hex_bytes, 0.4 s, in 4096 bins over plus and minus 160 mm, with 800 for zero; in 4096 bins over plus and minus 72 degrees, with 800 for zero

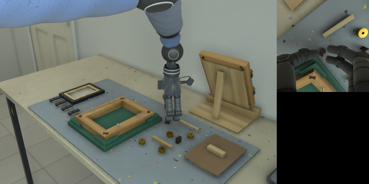R 116 571 943, 1 100 0, 10 0 -99, 16, tips 0 -20 159, 15 18 161, -15 18 160. Base. Camera 614, -1 44 90, 100 1 0

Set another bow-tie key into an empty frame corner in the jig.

8057EE8E38017FC7CEE4B800800800800800800800800800800800800
